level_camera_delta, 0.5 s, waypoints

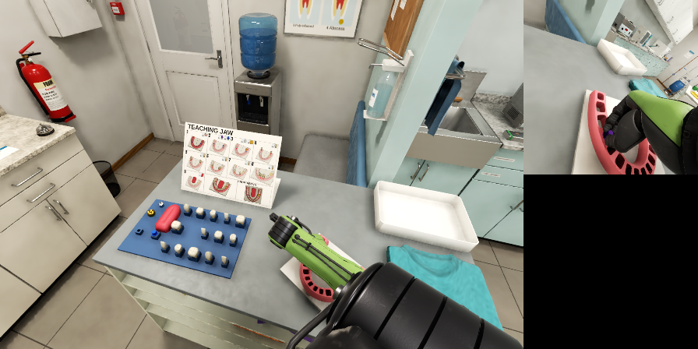R 154 726 407, 0 100 -2, 95 1 30, 3, tips 11 36 124, 23 53 124, 6 56 125, -11 43 56. Base. Head -42 42. Camera 781, 0 67 74, 100 0 0

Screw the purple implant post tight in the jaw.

R501496501500500500509t500495500i500505500m500505500r500500500 B500500500
